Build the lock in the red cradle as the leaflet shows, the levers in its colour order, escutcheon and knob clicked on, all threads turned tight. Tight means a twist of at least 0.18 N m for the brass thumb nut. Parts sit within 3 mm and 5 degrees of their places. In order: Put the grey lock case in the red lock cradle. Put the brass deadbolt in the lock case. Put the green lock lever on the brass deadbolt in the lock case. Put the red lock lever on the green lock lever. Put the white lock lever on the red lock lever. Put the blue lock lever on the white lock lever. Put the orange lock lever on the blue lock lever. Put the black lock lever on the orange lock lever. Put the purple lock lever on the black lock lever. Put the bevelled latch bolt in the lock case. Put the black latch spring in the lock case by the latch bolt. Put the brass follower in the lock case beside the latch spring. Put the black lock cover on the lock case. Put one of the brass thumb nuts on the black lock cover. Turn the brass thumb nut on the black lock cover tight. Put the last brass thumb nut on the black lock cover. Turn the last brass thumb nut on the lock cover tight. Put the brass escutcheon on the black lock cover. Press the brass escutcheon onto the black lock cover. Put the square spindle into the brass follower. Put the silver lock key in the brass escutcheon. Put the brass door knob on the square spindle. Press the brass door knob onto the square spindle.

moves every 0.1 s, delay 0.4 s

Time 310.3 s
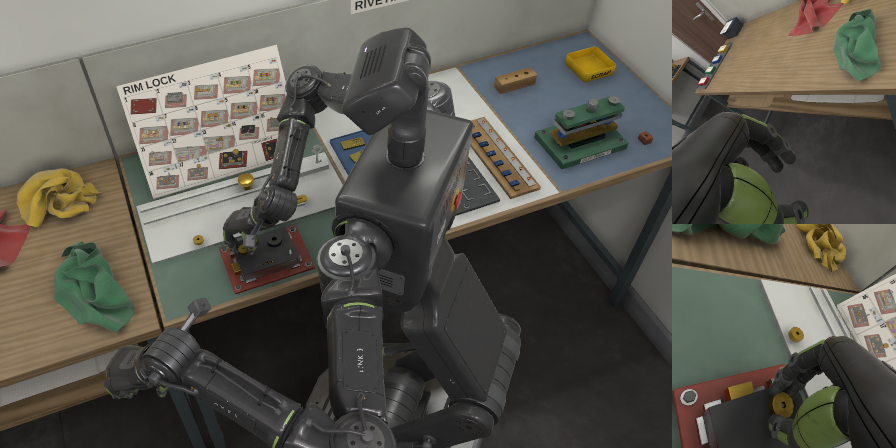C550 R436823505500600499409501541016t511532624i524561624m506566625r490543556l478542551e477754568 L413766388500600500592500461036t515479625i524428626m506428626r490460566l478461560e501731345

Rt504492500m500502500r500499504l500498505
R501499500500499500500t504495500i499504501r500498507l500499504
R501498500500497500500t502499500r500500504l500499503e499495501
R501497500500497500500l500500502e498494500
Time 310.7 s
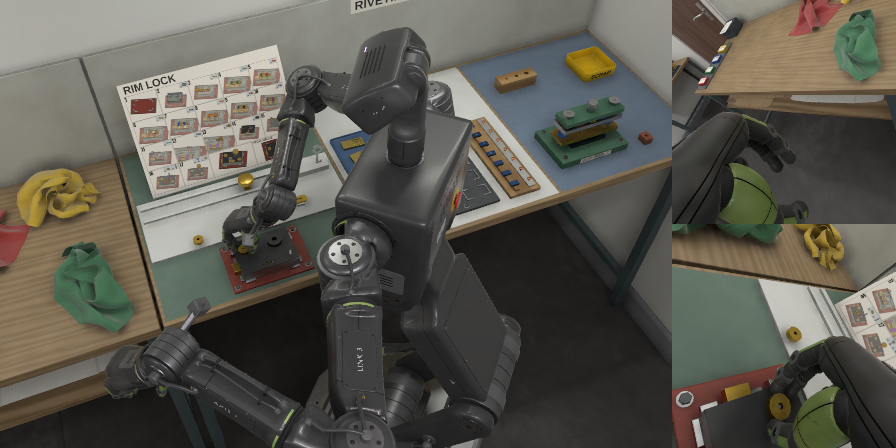C550 R436823506501600500409501542027t511527624i525567625m506571626r490543556l478541551e478754568 L412766388500600500592500461036t515479625i524428626m506428626r490460566l478461560e501731345

R502497500500497500500r500500502
R502498500500497500500l501500502
R501498501500497501500r500500502
R501498501500496500500r500500502l501500502
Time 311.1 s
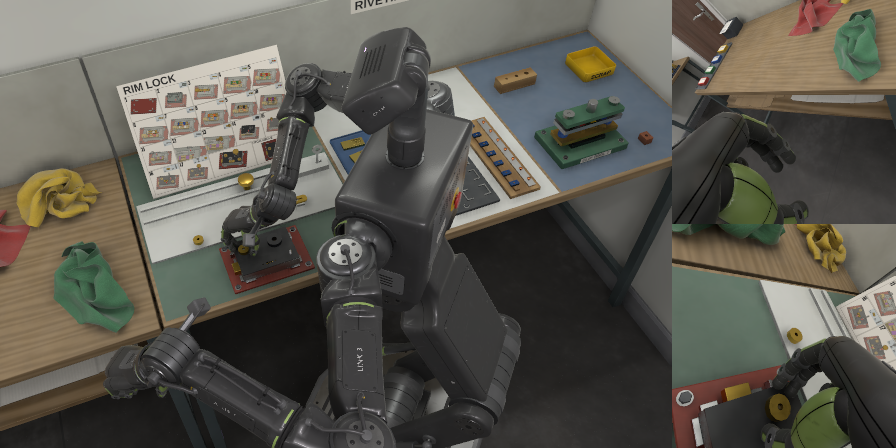C550 R436823506501600500408501540034t515522624i524571625m506571625r490541562l478540556e477752569 L412766388500600500592500461036t515479625i524428626m506428626r490460566l478461560e501731345

R501497500500494500500
R501495501500491500500r500499501
R502494501500488500500r500499501l500499501
R502494500500489500500
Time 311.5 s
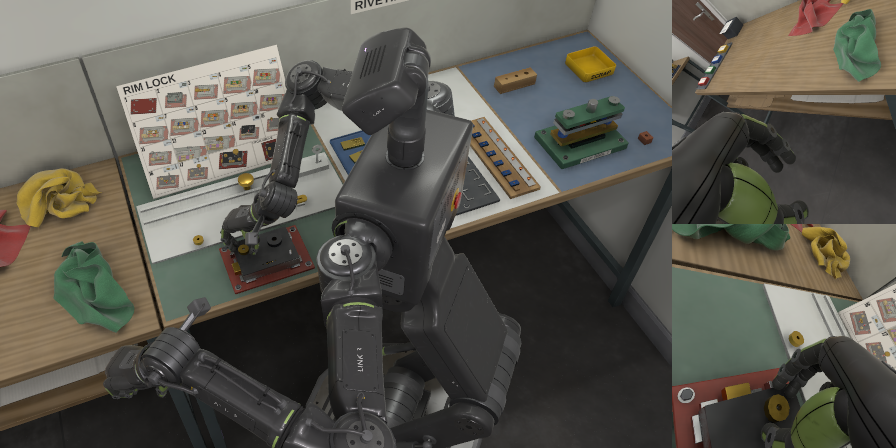C550 R436822506500600500406500535033t515522624i524571625m506571625r490541565l479540558e478752570 L412766388500600500592500461036t515479625i524428626m506428626r490460566l478461560e501731345

R501495500500491500500
hold
hold
hold
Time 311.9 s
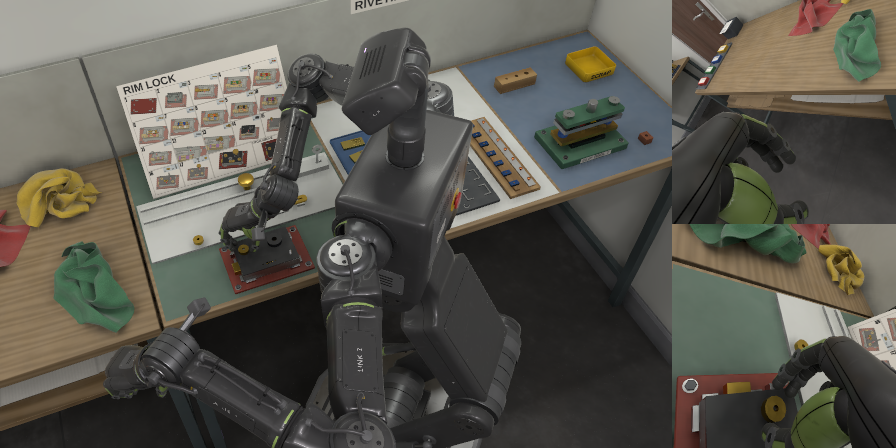C550 R436821506501600500402501522033t515522624i524571625m506571625r490540566l479539559e479749572 L412766388500600500592500461036t515479625i524428626m506428626r490460566l478461560e501731345

hold
R498494503499494501500t500498500i500502500m500502500e502489505
R493489505499487501500e506483511
R487489509500479500500
R482494511500473499500
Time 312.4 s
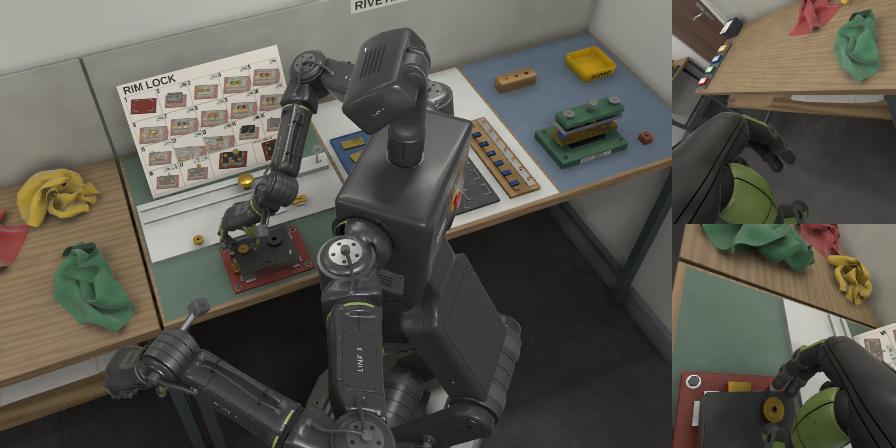C550 R436820506501600500401501516033t515522624i524571625m506571625r490540566l479539559e480748574 L412766388500600500592500461036t515479625i524428626m506428626r490460566l478461560e501731345

R479496512499470500500
R480497511499471500500e502476504
R483498510499473500500e497472497
R485498507499475500500
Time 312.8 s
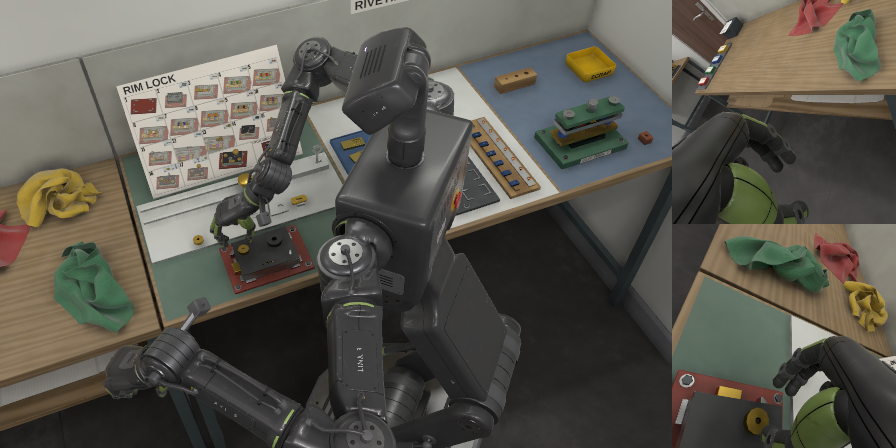C550 R430817509501600500401501486037t514521624i524572626m506573626r490540566l479539559e483740579 L413766388500600500592500461036t515479625i524428626m506428626r490460566l478461560e501731345

R487498507499478500500
R488498507500483501500e492485489
R490498506500486501500e500508501
R492499504499486500500e505528509
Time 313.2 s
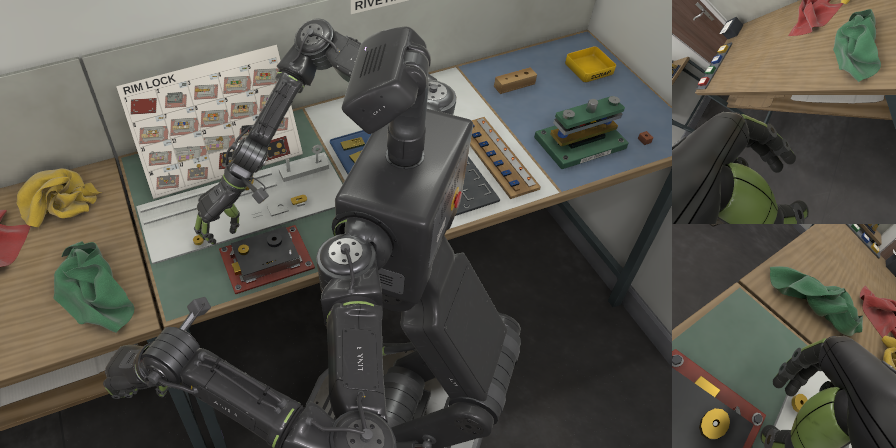C550 R422817513502600499415501447037t514521624i524573626m506573626r490540566l479539559e482729578 L412766388500600500592500461036t515479625i524428626m506428626r490460566l478461560e501731345

R492500505499484500500e505537508
R488502508500479500500e505546503
R485503510500474500500e497546492
R482506511500472500500
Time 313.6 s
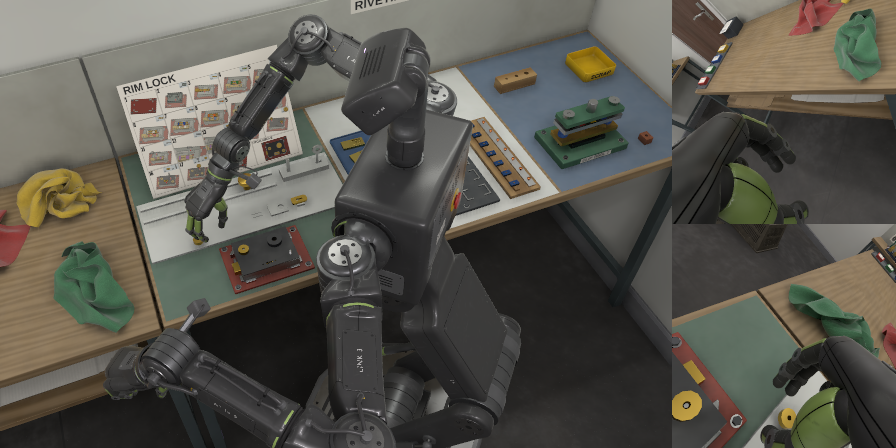C550 R416816515501600499430500429037t514521624i524573626m506573626r490540566l479539559e482730578 L412766387500600500592500461036t515479625i524428626m506428626r490460566l478461560e502730345

R482511509500471501500
R487514507500476501500
R495515504500483500500
R499510503500491500500
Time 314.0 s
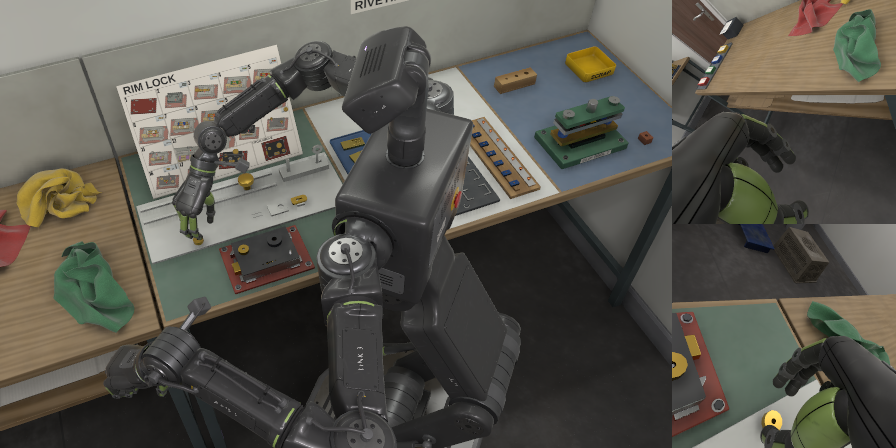C550 R410818519503600499459500409037t514521624i524573626m506573626r490540566l479539559e480748574 L413766388500600500592500461036t515479625i524428626m506428626r490460566l478461560e502731345

R501503502501497501500
hold
hold
R501504501
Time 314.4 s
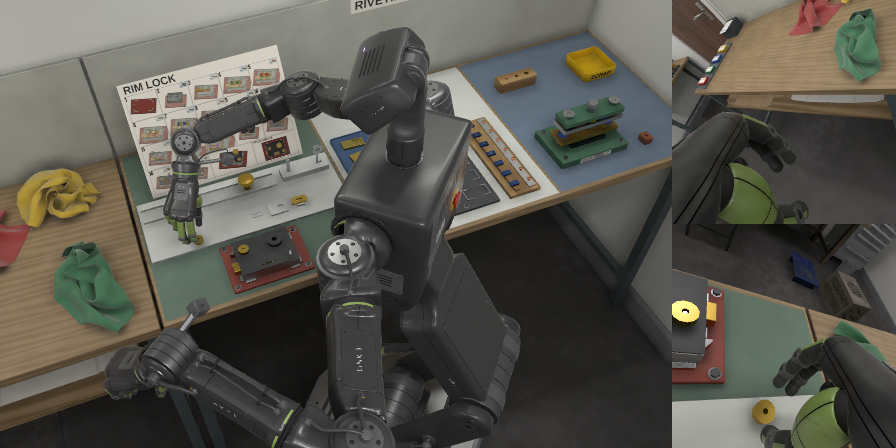C550 R406824520503600498484499401037t514521624i524573626m506573626r490540566l479539559e475754564 L412766387500600500592500461036t515479625i524428626m506428626r490460566l478461560e502731345

R501508500501500501500
R502510499501500502500
R502510499
R502509500500500501500
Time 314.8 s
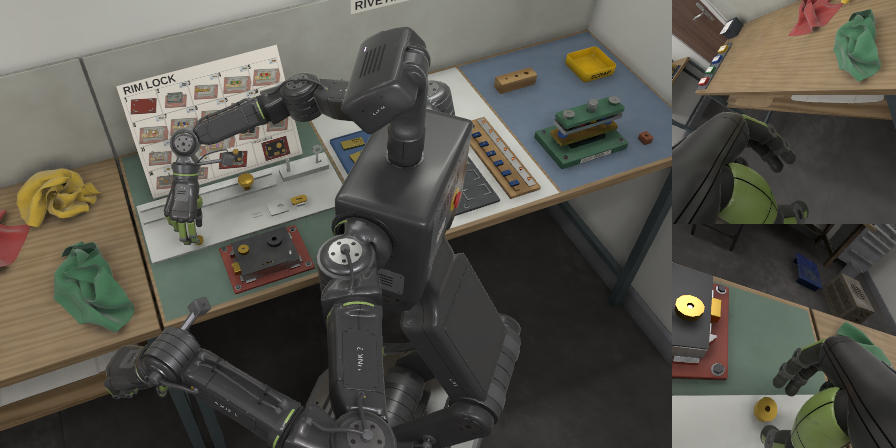C550 R406824521502600499485500401037t514521624i524573626m506573626r490540566l479539559e474755563 L413766388500600500592500461036t515479625i524428626m506428626r490460566l478461560e502731345

R501507501t501505500i500495500m500495500
R501504501
R501501500500501500500t500505500i500495500m500495500
Rt500504500i500494500m500494500
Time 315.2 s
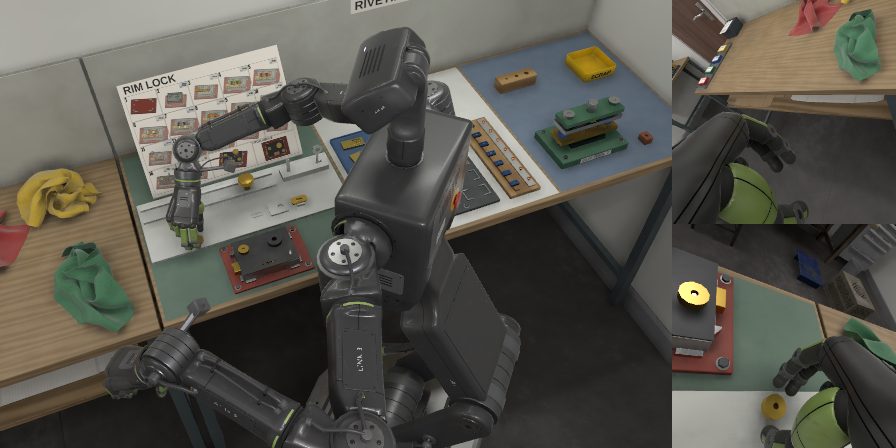C550 R406830520500600500485500401037t514521624i524573626m506573626r490540566l479539559e475758562 L412766388500600500592500461036t515479625i524428626m506428626r490460566l478461560e502731345

Rt500504500i500495500
Ri500494500m500494500
Rt500504500i500494499m500494499
R502500502500499500500t500499500i500499499m500494499
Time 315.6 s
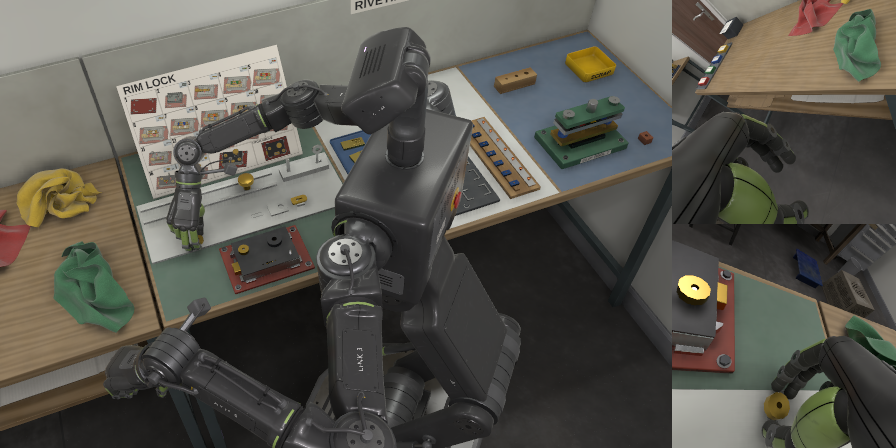C550 R406831520500600500485500401028t515526624i524567626m506569626r490540566l479539559e475759561 L413766388500600500592500461036t515479625i524428626m506428626r490460566l478461560e502731345

Rm500494500
Rt501508498i499495499m500497499r500500499
Rt501517495i499491498m500495497r500500497l501501498
R501497501t502524493i498488497m500493496
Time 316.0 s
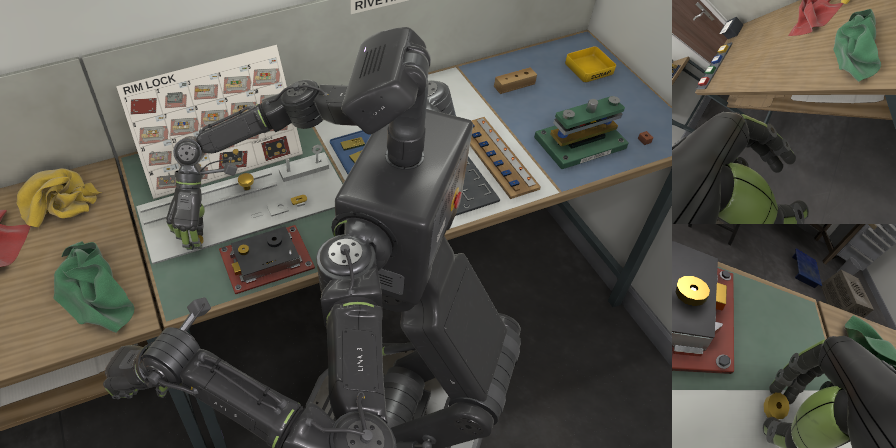C550 R406831520500600500485500401020t515528625i524563626m506563626r490540566l479539559e475759561 L412766388500600500592500461036t515479625i524428626m506428626r490460566l478461560e502731345

R501493500t502519494i498489497r500500497l501500497
R501490500t502516496i498490497m500494498r500500497l500500497
R502489500t501513496m500495498e499491504
R502490500r500500497l500500498
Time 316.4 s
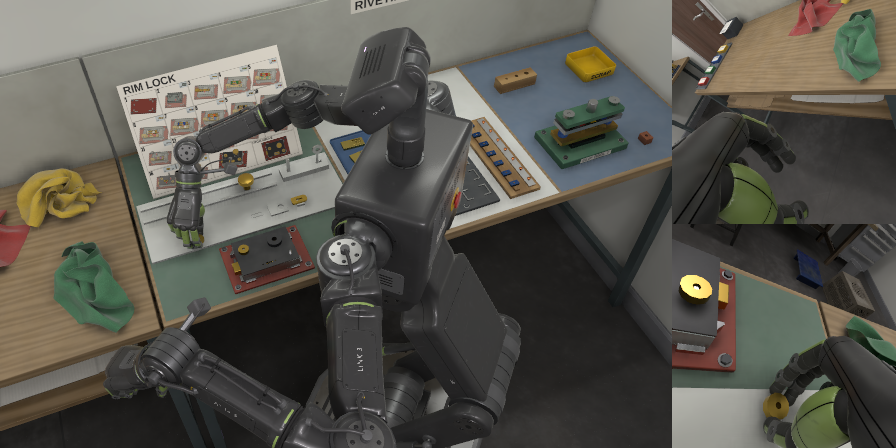C550 R406831520500600500486500401017t515529624i524562626m506561625r490540565l479539558e475759561 L412766388500600500592500461036t515479625i524428626m506428626r490460566l478461560e502731345

R501490500r500500497l500501498
Rt502514496l500501498
Rr500501497l500501498
hold
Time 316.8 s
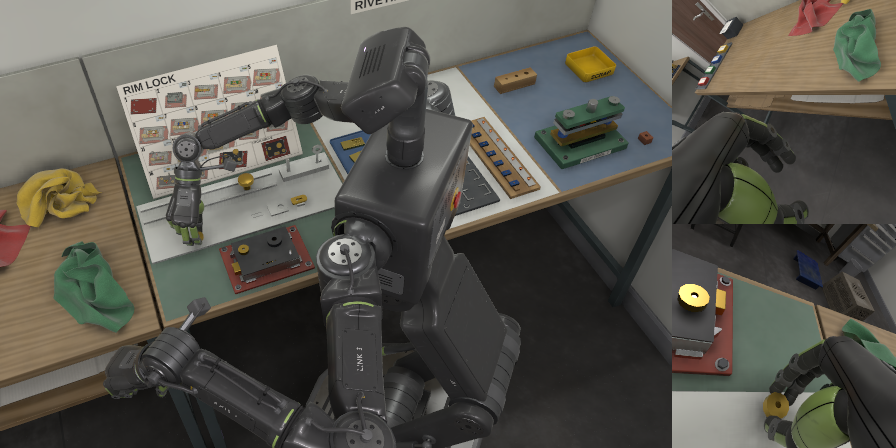C550 R406827520500600500486500401017t515530624i524563626m506561625r490540561l479539555e475756563 L412766388500600500592500461036t515479625i524428626m506428626r490460566l478461560e502731345

Rl500501498
R502496500r499501499
R504487500
R508477499
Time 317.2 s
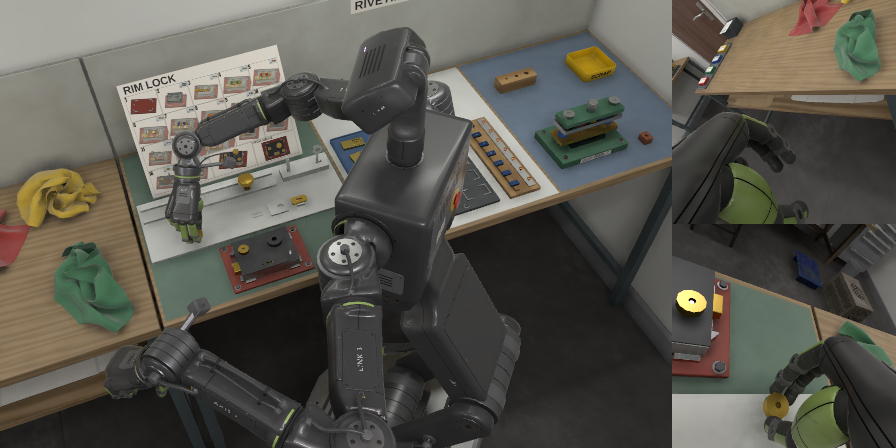C550 R406826520500600500486500401017t515530624i524562626m506561625r491540558l479540553e475755563 L412766388500600500592500461036t515479625i524428626m506428626r490460566l478461560e502731345

R524475494r500502499
R541477489e522481535
R552485487e525483534
R555492486t502516495i498489496e524486528
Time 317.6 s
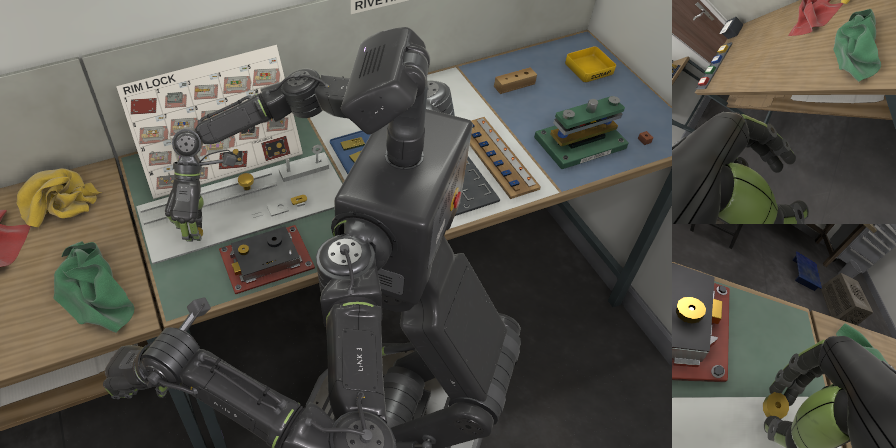C550 R407822520500600500486500401017t515530624i524562626m506561625r490541557l478541551e475754565 L412766388500600500592500461036t515479625i524428626m506428626r490460566l478461560e502731345

R554497485t502518494i498488496m499493497
R554499485t503520494i498487496
R555500485e519491516
R554501486e516489513
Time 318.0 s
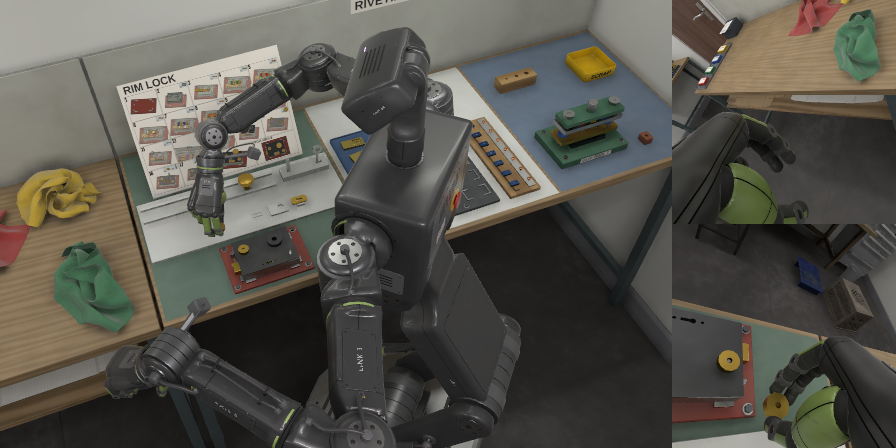C550 R427814515500600501485500401017t515530624i524562626m506561625r490543556l478541551e486745582 L413766388500600500592500461036t515479625i524428626m506428626r490460566l478461560e502731345

R551502487i498487495
R544505488
R529507492
R513508497t502516495i498488496m500495498
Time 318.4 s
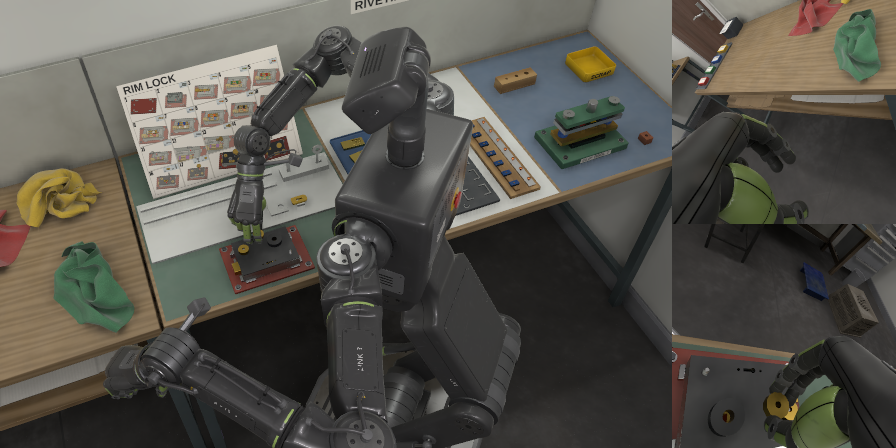C550 R451814509500600500485500401016t515530624i524563626m505560625r490543556l478541551e495741590 L412766388500600500592500461036t515479625i524428626m506428626r490460566l478461560e501731345

R504505500t502514496i498489497m500496499
R501502500t502513496i499490497
hold
hold
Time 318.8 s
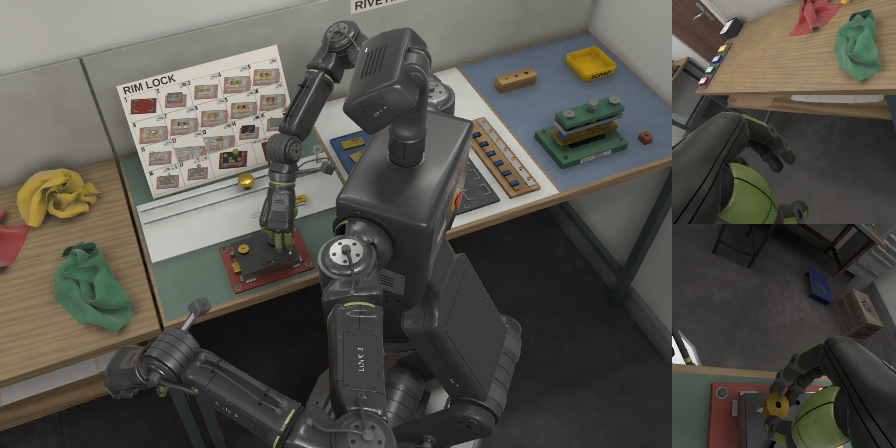C550 R464817506500600500485500401016t515530624i524562625m505560625r490543556l478541551e498741592 L413766388500600500592500461036t515479625i524428626m506428626r490460566l478461560e501731345

R501501501
R500503501
R500505501
R500505500
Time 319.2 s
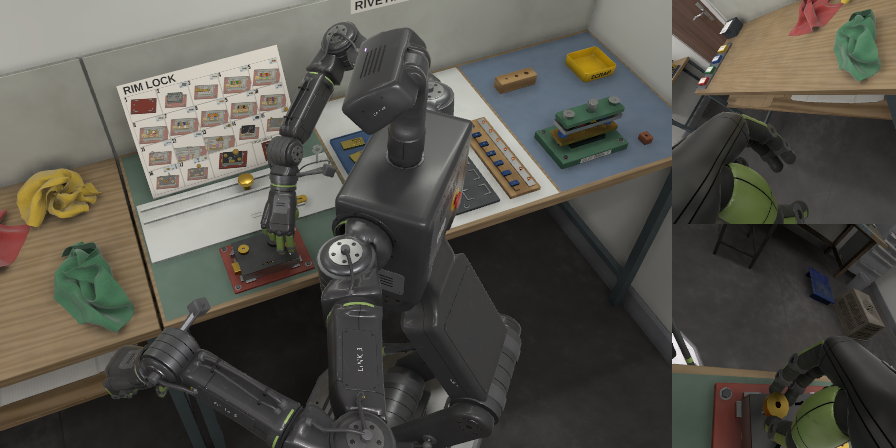C550 R464818506500600500486500401017t515530624i525562626m505561625r490543556l478541551e498742591 L412766388500600500592500461036t515479625i524428626m506428626r490460566l478461560e501731345

R501503500
R502501501
R501501501
hold
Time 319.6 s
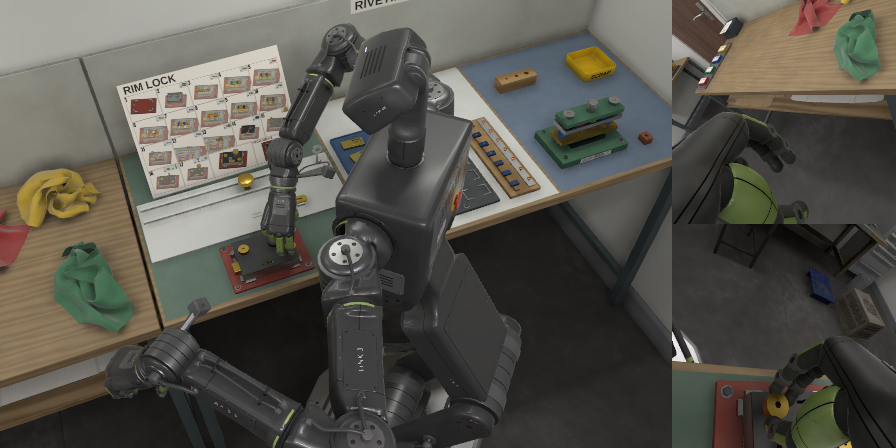C550 R463820506500600500486500401017t515530624i525562626m506561625r490543556l478541551e498743591 L413766388500600500592500461036t515479625i524428626m506428626r490460566l478461560e501731345

hold
R500501500t502516496i497488496m500496498
Rt502518494i497487495m500495497
R501501500t502516496i497488496m500496498
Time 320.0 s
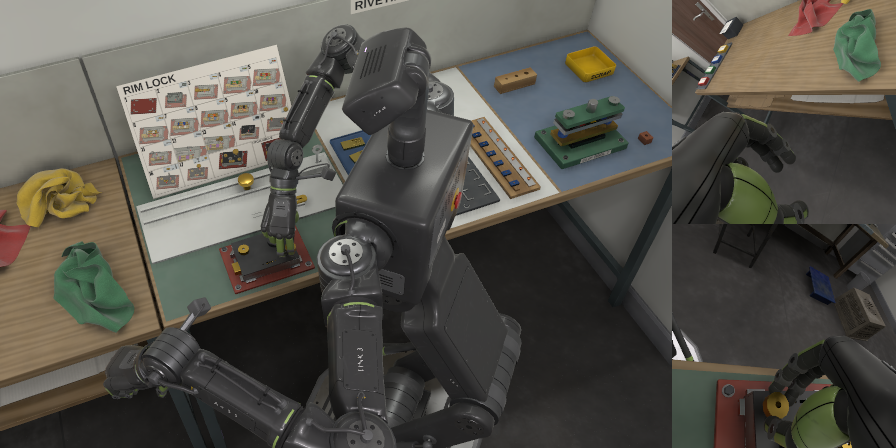C550 R463821506500600500486500401017t515530624i525562626m506560625r490543556l478541551e498743591 L413766388500600500592500461036t515479625i524428626m506428626r490460566l478461560e501731345

R502501501t502513496i498489496
R502502501m501497499
R501502501t502514496
hold
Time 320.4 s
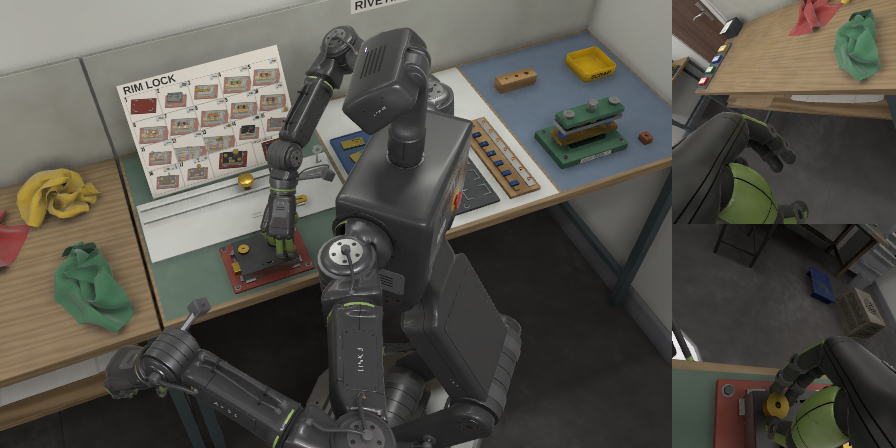C550 R463822505500600500486500401016t515530624i524562625m506560625r490543556l478541551e497744591 L412766388500600500592500461036t515479625i524428626m506428626r490460566l478461560e501731345

hold
Rt502515496
hold
Rt503517495i498488496m499495498
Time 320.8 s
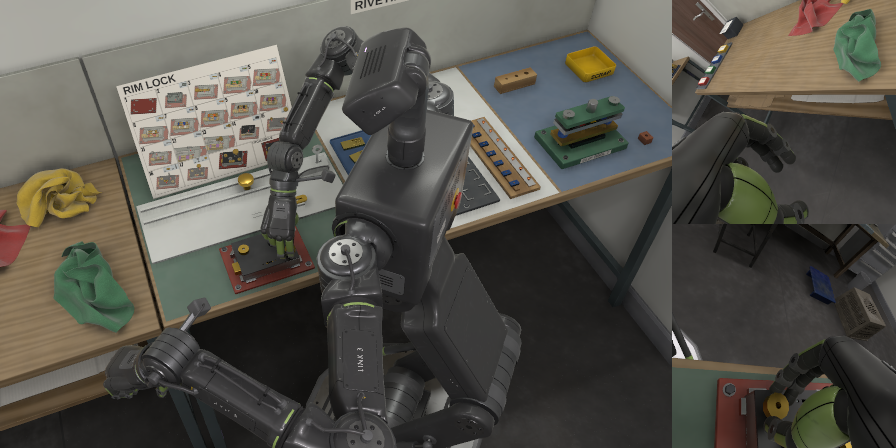C550 R463823505500600500486500401017t515530624i524562625m507561625r490543556l478541551e498744591 L412766388500600500592500461036t515479625i524428626m506428626r490460566l478461560e501731345

R502500501500502500500t503518495i498487496m499494498
R502500501500514500500e511512504
R502500501500527500500e525530508
R502500501500534500500t504520493i497486495m500494497e531543505
R502500501500539500500t505520493
R502500501501543500500
R502500501500546501500i498486495m500493497
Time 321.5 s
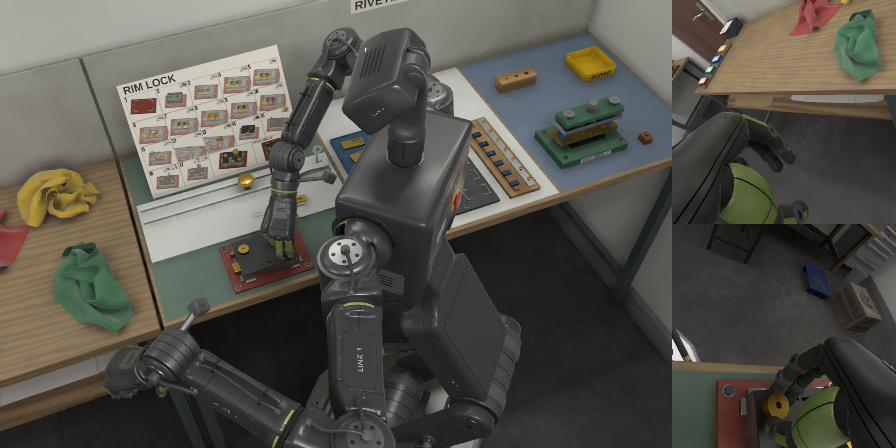C550 R463823505500600500477500403016t514530624i524562625m506561625r490543556l478541551e500746592 L412766388500600500592500461036t515479625i524428626m506428626r490460566l478461560e501731345

R501500500500549501500
R501500500500550501500
R501500500500550501500
R501500500500550501500e485541455
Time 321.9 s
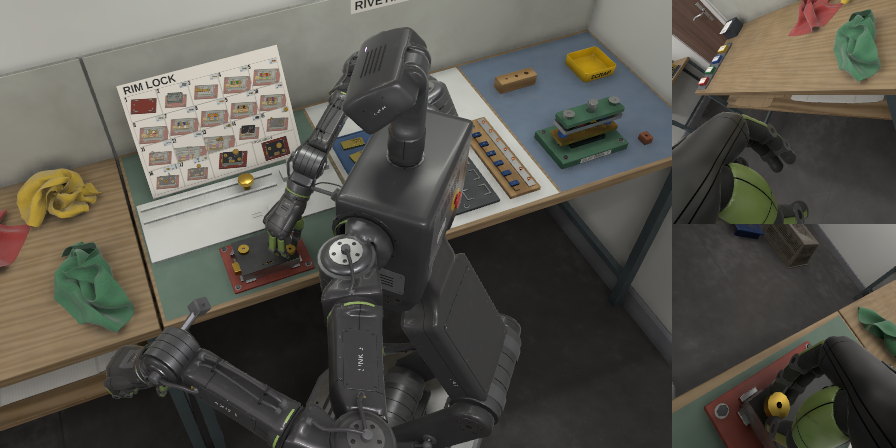C550 R464823506501600501428501430016t514530624i523562625m506561625r490543556l478541551e511763592 L413766388500600500592500461036t515479625i524428626m506428626r490460566l478461560e501731345

R501500500501549500500
R501499500501533500500
R500499500501514500500
R500500500500503500500
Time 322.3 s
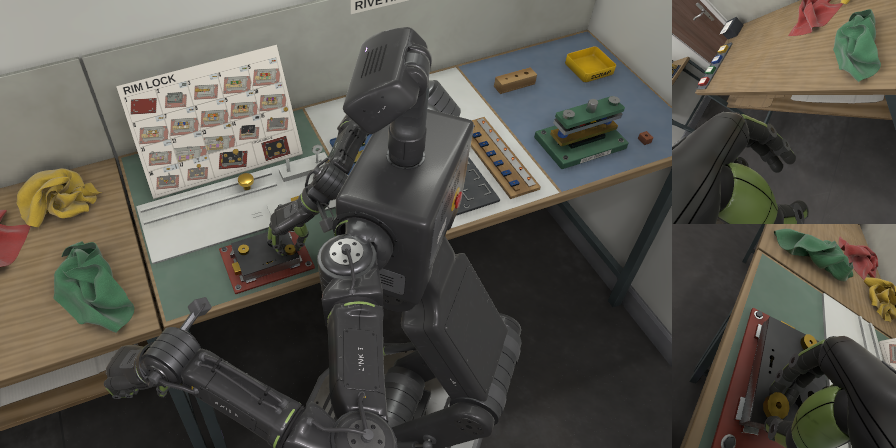C550 R464823506500600500400500497016t514530624i524562625m506560625r490543556l478541551e512783581 L413766388500600500592500461036t515479625i524428626m506428626r490460566l478461560e501731345

hold
hold
Rt505515496i498488496m500497499l500501500
Ri498489496
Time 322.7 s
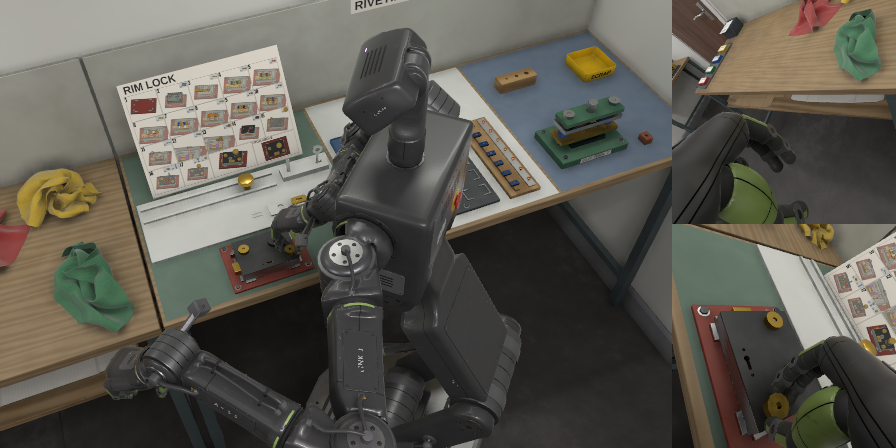C550 R464823506500600500410500544016t514530624i524562625m506560625r490543556l478541551e508793567 L413766387500600500592500461036t515479625i524428626m506428626r490460566l478461560e501731345

Rt503509498i499493498m500498500
Rt500502500i500499500m500499500l500499500
Rt500499500i500502500m500501500
R501499500t500497500i500504500m500504500
R501499499t501493500i500508500m500509500r500499501l501500501
R501498499t501493500i500508500m500510500r500500503
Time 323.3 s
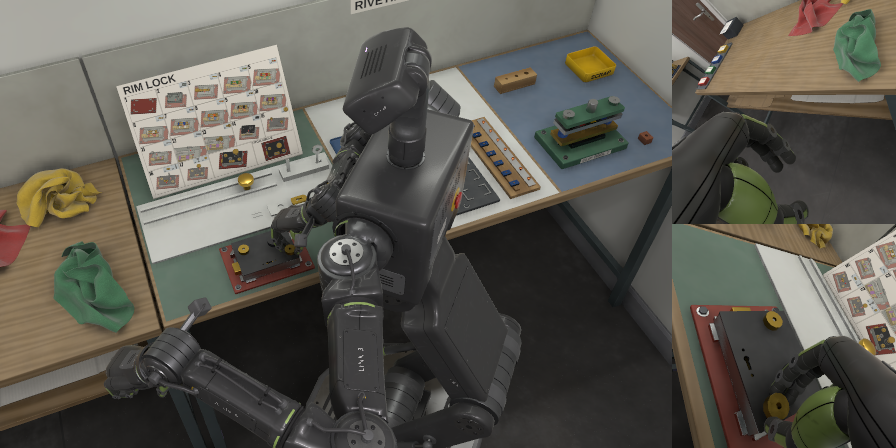C550 R464823506500600500410500544019t514528624i524563626m506561625r490543556l478541551e508793566 L413766388500600500592500461036t515479625i524428626m506428626r490460566l478461560e501731345

Rt501497500i500505500m500507500r500499505l501498505
Rm500502500r500497505l500499504
R501499501r500498506l500498506
hold
Rr500501503l501499503
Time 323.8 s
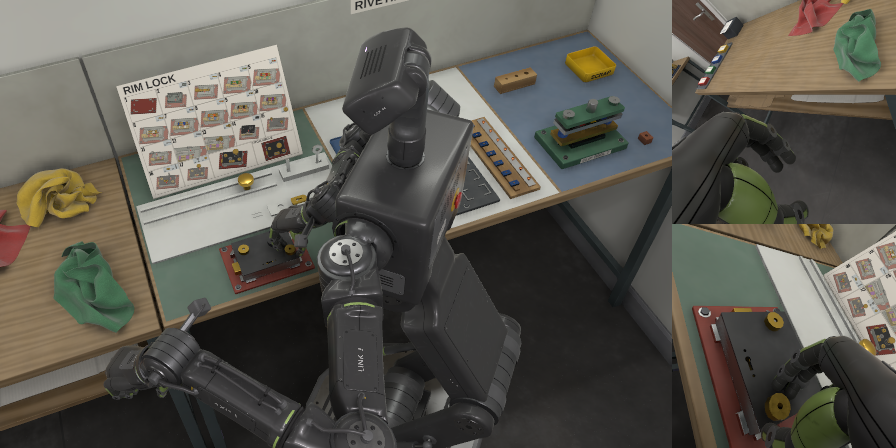C550 R464822505500600500410500544035t515521624i524571625m506571625r490543559l478541553e508794566 L413766387500600500592500461036t515479625i524428626m506428626r490460566l478461560e501731345

Rr500500502l501500502
hold
R501500501
hold
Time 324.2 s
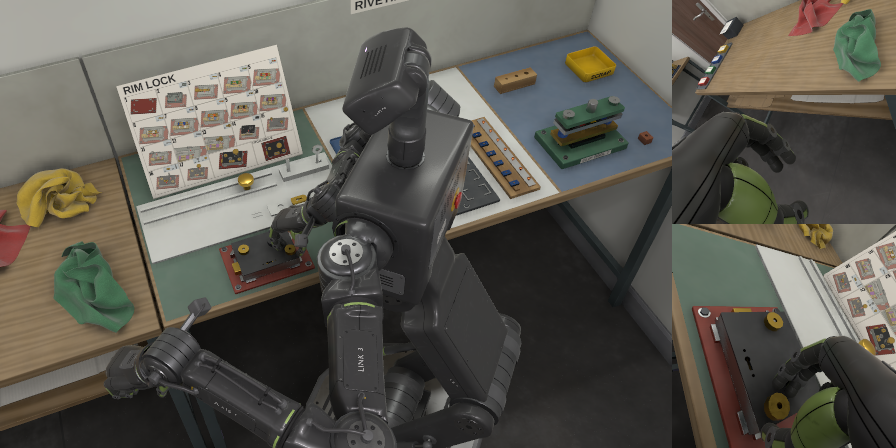C550 R464822505500600500410500544033t515522624i524571625m506571625r490541565l479539559e508794566 L413766388500600500592500461036t515479625i524428626m506428626r490460566l478461560e501731345

hold
R501500501500477500500e504483524
R501500501500454500500
R502499503500446500500
R502499502500446499500e512452545
R502499501499445499500
R501499501499446499500
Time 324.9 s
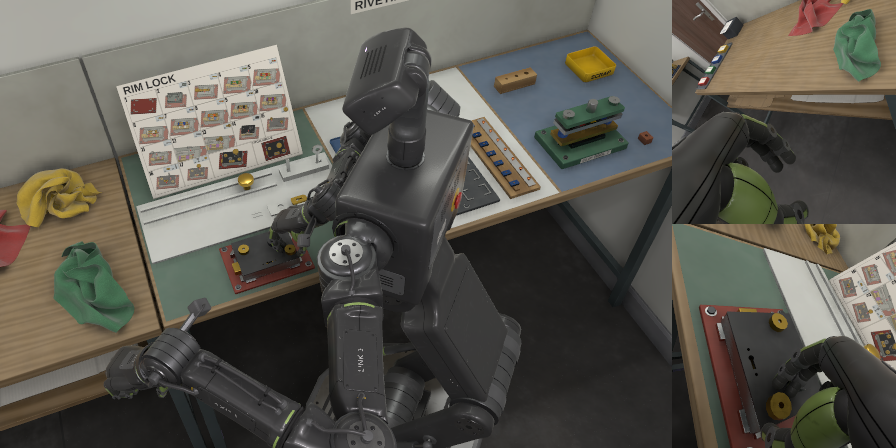C550 R464823505500600501402500522033t515522624i524571625m506571625r490540566l479539560e510786576 L413766387500600500592500461036t515479625i524428626m506428626r490460566l478461560e501731345

R500498502499451500500
R499497502498456500500
R499498502498460500500e473457501
R499498502499463500500
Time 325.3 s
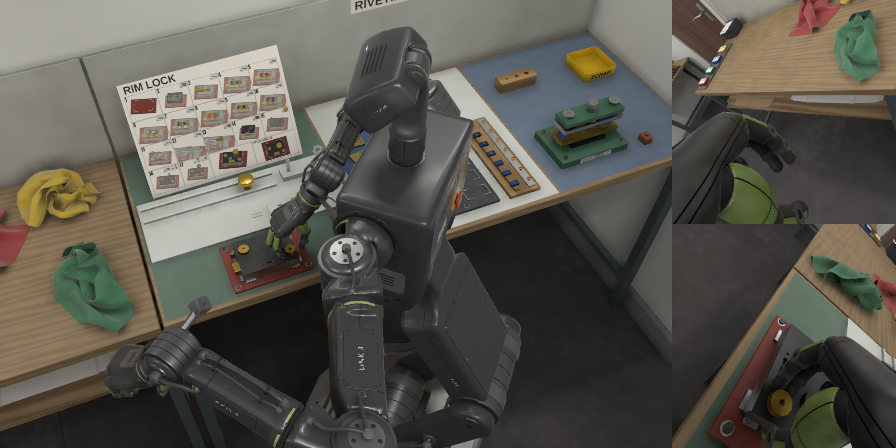C550 R465823506501600502418502443033t515522624i524571625m506571625r490540566l479539560e512766592 L413766388500600500592500461036t515479625i524428626m506428626r490460566l478461560e501731345

R499498503500465500500
R499499502500463500500e481499489
R500499501500456500500
R501499500499450499500
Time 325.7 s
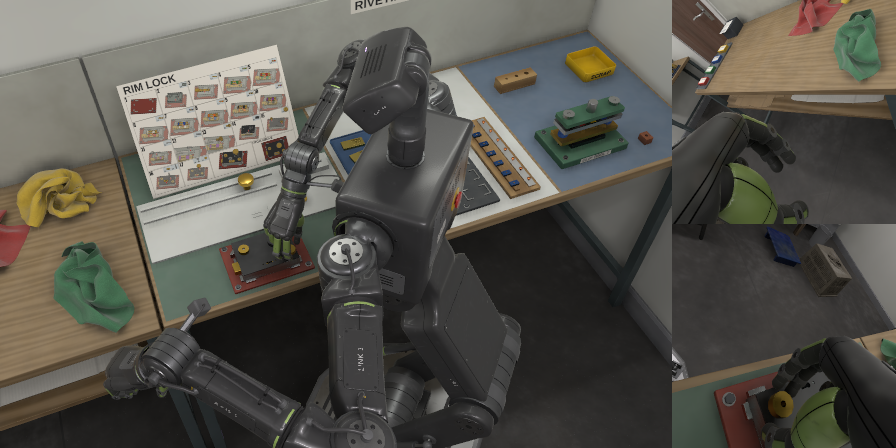C550 R465823506500600501469501405033t515522624i524571625m506571625r490540566l479539560e502749593 L413766388500600500592500461036t515479625i524428626m506428626r490460566l478461560e501731345

R500499500499447499500
R500499500500446500500
R500499500500446500500e464499463
R500499500500445500500
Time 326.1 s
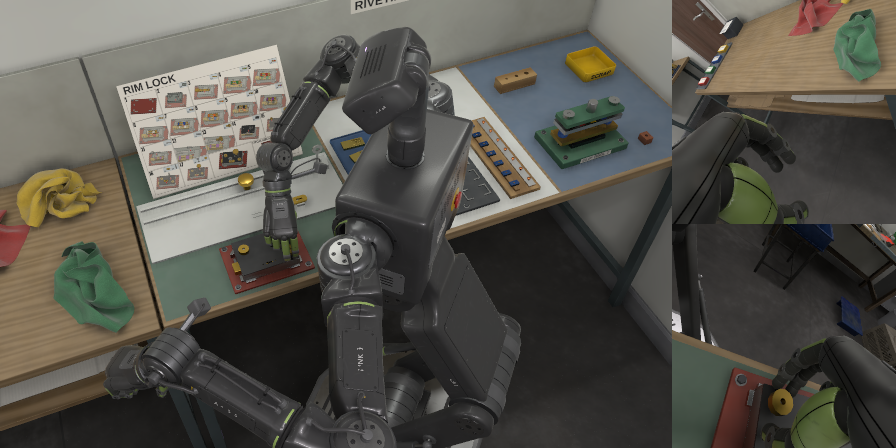C550 R464823507500600501530501404033t515522624i524571625m506571625r490540566l479539560e492751586 L413766388500600500592500461036t515479625i524428626m506428626r490460566l478461560e501731345

R500499501501445500500e470495461
R500500501501446500500
R500500500501446500500e478491464
R501499500500446500500
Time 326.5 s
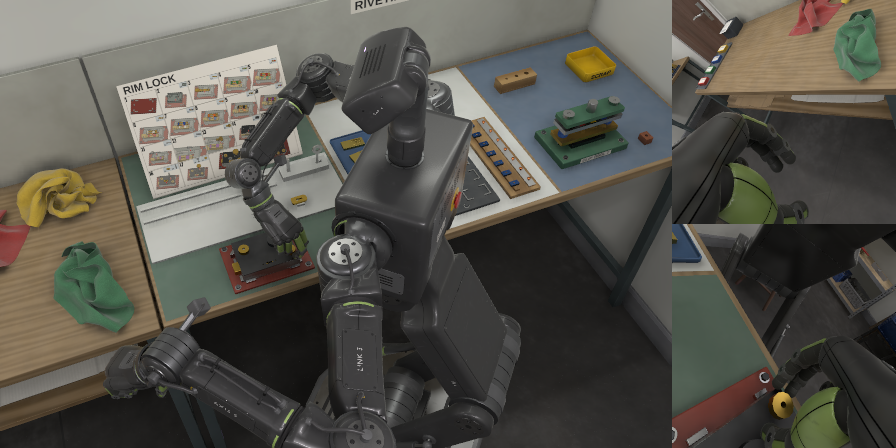C550 R464822506501600500590499456033t515522624i524571625m506571625r490540566l479539560e478752570 L412766388500600500592500461036t515479625i524428626m506428626r490460566l478461560e501731345

R501499500500445500500e485488471
R501499500500446500500t500505500i500495500m500495500e489492476
R502499500500446500500e497508488
R502499500500451500500t500505500i500495500m500495500e501514495
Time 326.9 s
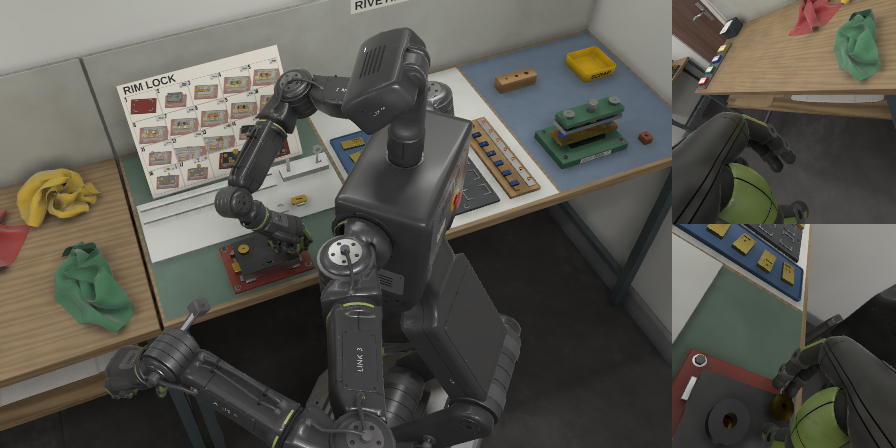C550 R463823506501600500596499526033t515522624i524571625m506571625r490540566l479539560e471749558 L412766388500600500592500461036t515479625i524428626m506428626r490460566l478461560e501731345

R501501500500472500500t500504500i500494500m500495500
Rt500499500i500495500m500495500e500504497
R501501500t500499500i500494500m500495500
R501501500500505501500i500494500m500500499
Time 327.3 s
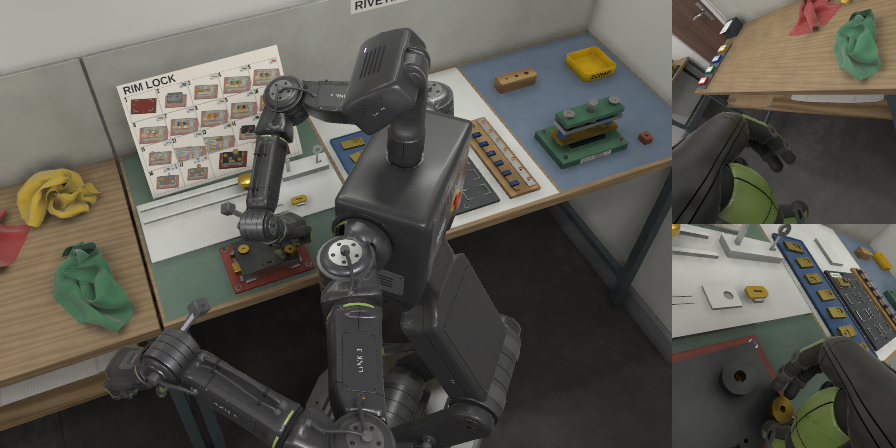C550 R463822506501600500536500593025t515526624i524567625m506566625r490540566l479539560e467749550 L412766387500600500592500461036t515479625i524428626m506428626r490460566l478461560e501731345

R501500501500525501500i500494500e498494498
R501500501500545500500e500495503
R501499501500553500500t501509498i499497498m500495499r500500499l500500499
R501499501499554500500t501517496i498494497m500491498r500500497l500500497
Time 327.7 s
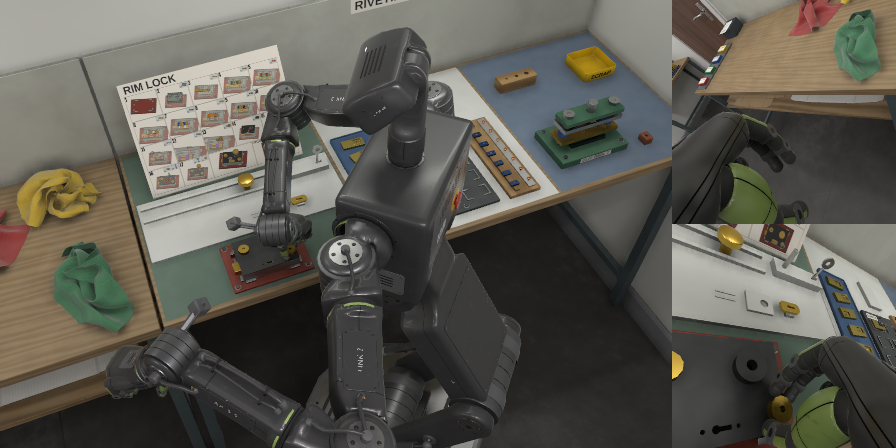C550 R463823506501600500521500598022t515526625i524561626m506563626r490540566l479539560e467750549 L413766388500600500592500461036t515479625i524428626m506428626r490460566l478461560e501731345

R502500501499554501500t502522493i497491496m500487496l501500497e513511524
R502499501500554501500m499487495r500500497
R501499500500554501500t502518494i498490496m499486494r500500497l501501497
R501499500499554501500
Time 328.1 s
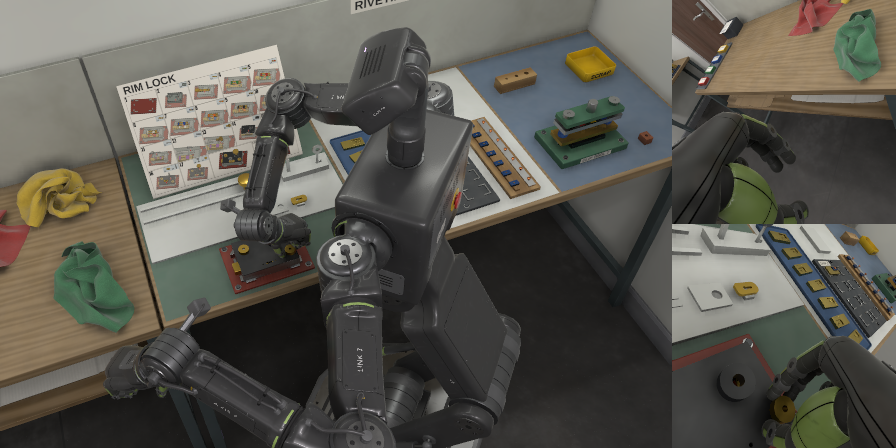C550 R463823506501600501577499564017t515529624i524557625m506564625r490540565l479539559e470752554 L412766388500600500592500461036t515479625i524428626m506428626r490460566l478461560e501731345

R500499500499554501500m500485494r500500497
R500500500500555501500r500500497l500500498
R499500501500555502500
R498499501500554502500t500517494r500501497l500500498e538500533
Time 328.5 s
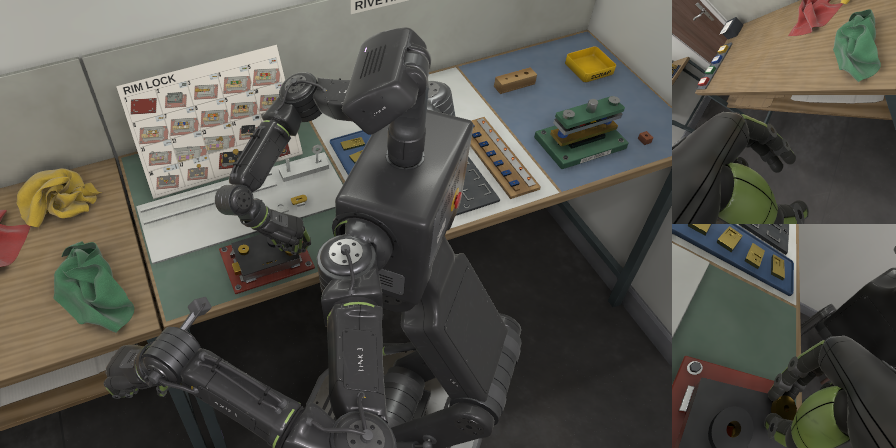C550 R464823507501600501600499497014t516532623i523557625m506564626r490540562l479539556e475755564 L413766388500600500592500461036t515479625i524428626m506428626r490460566l478461560e501731345

R498500501500554502500
R498500502500554502500
R498499502500551502500r499501499l500501499e538508519
R498499502500548501500e540526509
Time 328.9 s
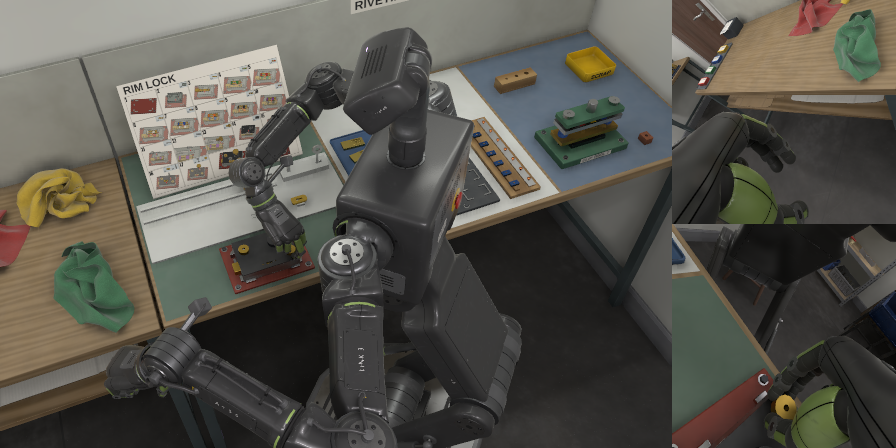C550 R465823506501600500565499424014t516532624i524557625m506564626r491540559l479540553e490760580 L413766388500600500592500461036t515479625i524428626m506428626r490460566l478461560e501731345

R498500502501548501500e543543498
R499500503502549501500t500516495r500502499l500501499e538546489
R499500504502551502500
R498500504502553502500
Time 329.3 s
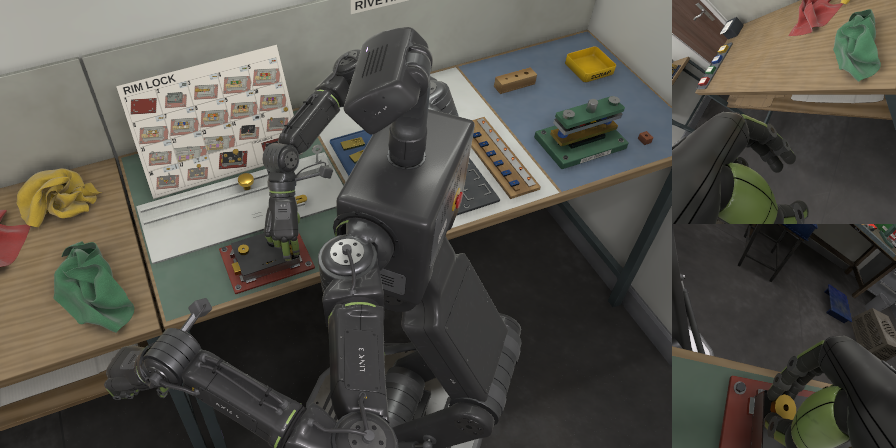C550 R465823505501600500491500400014t516532623i524557625m507564626r490541557l479540552e506761591 L413766387500600500592500461036t515479625i524428626m506428626r490460566l478461560e502731345

R498500504502555501500
R499500505501556501500
R500499505502556501500
R500499505502556500500e487537441
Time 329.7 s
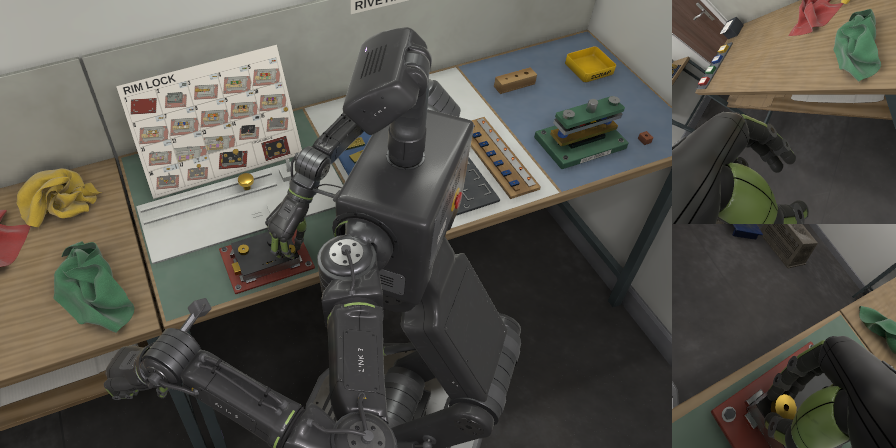C550 R465823505501600499426501432014t516532623i524557625m507564626r490543556l478542551e521779588 L413766387500600500592500461036t515479625i524428626m506428626r490460566l478461560e501731345

R501499505502541500500t498517494
R502499504502519500500
R503499504
hold
